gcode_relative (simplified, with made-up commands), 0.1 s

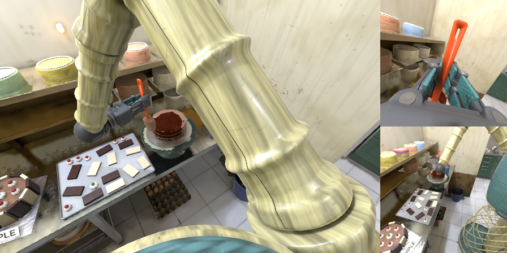R 729 -31 1255, 56 -83 -3, -83 -56 -1, 18. Base. Camera 127 -27 1642, 69 -24 -69, -32 -95 0

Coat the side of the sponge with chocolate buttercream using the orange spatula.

G91 G1 X1.8 Y-1.8 Z-21.9 A0.0 B0.0 C0.0 S0.2
